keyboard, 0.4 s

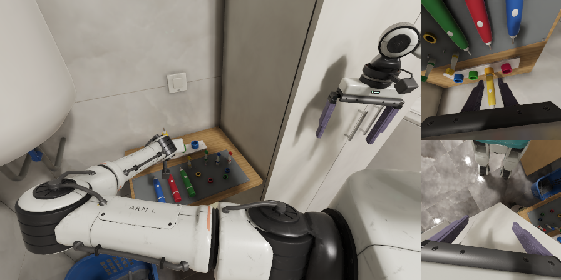R 396 361 452, 0 100 0, -98 0 21, 128. L -187 549 603, -19 67 72, -96 1 -27, 41. Base. Camera 631, 0 64 77, 100 0 0

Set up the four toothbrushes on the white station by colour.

L> a1 f4 s32 k15 q1 l5
